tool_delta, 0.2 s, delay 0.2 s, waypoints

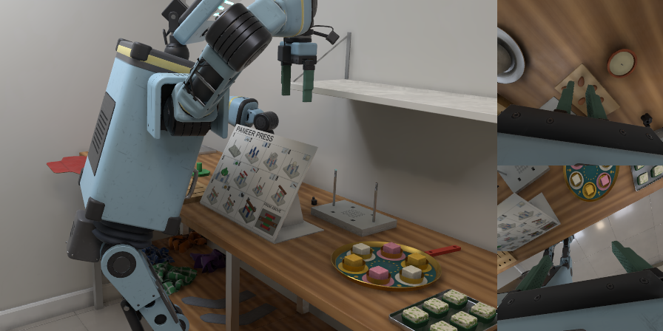R 117 161 1298, 0 100 0, 34 0 -94, 110. L 68 548 1914, 0 100 0, 94 0 -34, 23. Base. Camera 603, 0 25 97, 100 -2 0

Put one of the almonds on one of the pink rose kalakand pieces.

R500500500500500500500 L501501504500500500500 B500500500
